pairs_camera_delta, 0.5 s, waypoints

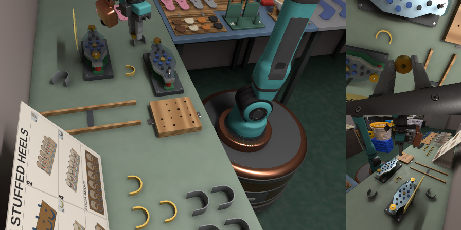R -128 -279 994, -7 68 73, 65 58 -48, 27. Camera 1512, 7 -69 -72

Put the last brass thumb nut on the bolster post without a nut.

position x=+109 y=+56 z=+8 rotation rx=+2.1 ry=-24.1 rz=-26.1 grip=-14
